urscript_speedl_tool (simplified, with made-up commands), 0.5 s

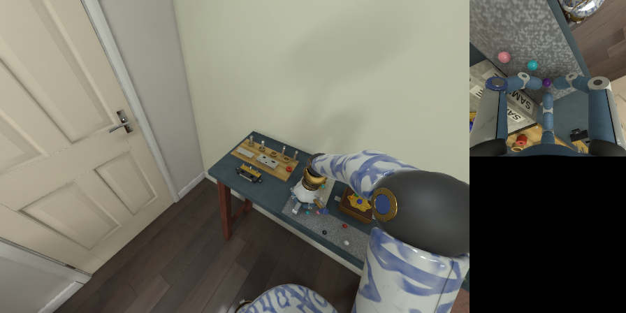R 267 629 362, 0 100 0, -98 0 19, 22, tips 0 -19 133, 16 9 133, -16 10 132. Base. Camera 647, 0 69 73, 100 0 0

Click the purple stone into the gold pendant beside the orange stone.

speedl(in_tool([-0.002, -0.003, 0.022, 0.00, 0.00, 0.00]), a=5)
rq_move(233)
set_thumb([0.000, 0.010, 0.000])
set_index([-0.009, -0.006, 0.000])
set_middle([0.007, -0.007, 0.000])
set_base([0.000, 0.000, 0.000])
